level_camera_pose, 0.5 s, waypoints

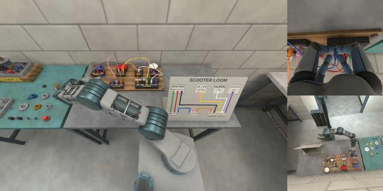R -360 629 536, 10 70 70, -66 -48 58, 26, tips 0 -19 155, 19 0 154, 0 26 158, -27 0 158. Base. Head 2 56. Camera 1536, 0 83 56, 100 0 0
R410657384510570570434452558026t500500500i500500500m500500500r500500500 B500500500 E500500

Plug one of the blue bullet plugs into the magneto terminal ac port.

R410657384510571570435452558042t500485506i515500506r501500500
